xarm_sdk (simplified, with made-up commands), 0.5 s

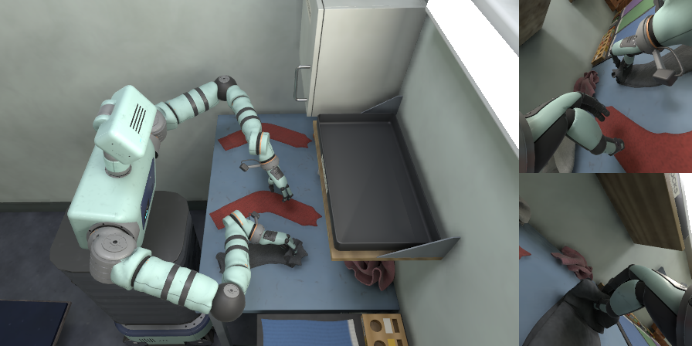R 569 -107 49, 59 -23 -77, 72 -28 63, 1, tips 14 31 105, 18 45 106, 4 44 106. L 530 86 92, 0 1 -100, -72 69 0, 43, tips 13 -12 105, 17 -67 105, 3 -67 105. Base. Camera 485 -621 1072, -2 63 -77, 100 0 -2
right.set_servo_cartesian([568.7, -106.6, 48.7, 140.7, -0.1, 68.8])
right.set_gripper_position(13)
right.move_thumb(13.6, 30.6, 104.7)
right.move_index(17.9, 44.9, 106.2)
right.move_middle(4.4, 43.9, 106.3)
left.set_servo_cartesian([529.5, 86.1, 91.6, 179.9, 0.3, -133.8])
left.set_gripper_position(454)
left.move_thumb(12.8, -11.6, 104.7)
left.move_index(17.4, -67.1, 104.9)
left.move_middle(3.2, -67.4, 105.1)
base.move(0.0, 0.0, 0.0)

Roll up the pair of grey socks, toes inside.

right.set_servo_cartesian([561.5, -102.5, 29.3, 138.2, -0.2, 69.5])
right.set_gripper_position(0)
right.move_thumb(18.2, 67.7, 82.9)
right.move_index(14.9, 18.5, 90.9)
right.move_middle(4.1, 30.7, 98.1)
left.set_servo_cartesian([529.9, 86.1, 91.6, 179.8, 0.3, -133.8])
left.set_gripper_position(456)
left.move_thumb(12.9, -11.9, 104.7)
left.move_index(17.4, -66.5, 105.3)
left.move_middle(3.3, -67.0, 105.4)
